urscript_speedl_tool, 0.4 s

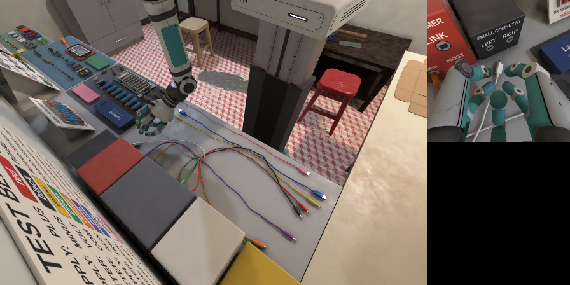R -289 603 516, -69 64 -34, 24 64 73, 27, tips 0 -29 146, 28 -9 147, 8 11 146, 12 -17 93, -13 -4 146. Base. Camera 669, -2 80 60, 100 3 0

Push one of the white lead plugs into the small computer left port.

speedl(in_tool([-0.002, 0.000, -0.012, -0.06, 0.09, 0.01]), a=5)
rq_move(213)
set_thumb([0.000, 0.000, 0.000])
set_index([0.000, 0.000, 0.000])
set_middle([0.000, 0.000, 0.000])
set_ring([0.000, 0.000, 0.000])
set_little([0.000, 0.000, 0.000])
set_base([0.000, 0.000, 0.000])
